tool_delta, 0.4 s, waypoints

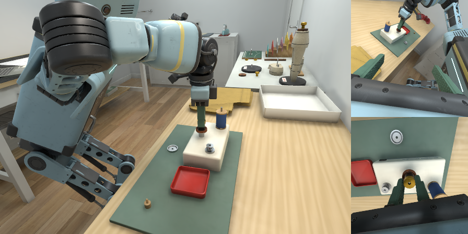R 62 303 562, 1 100 1, 18 -1 98, 24. L -9 139 966, -6 44 -90, -95 -29 -8, 110. Camera 420, -3 45 89, 100 6 0

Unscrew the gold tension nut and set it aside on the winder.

R501499500501500392491 L500500500
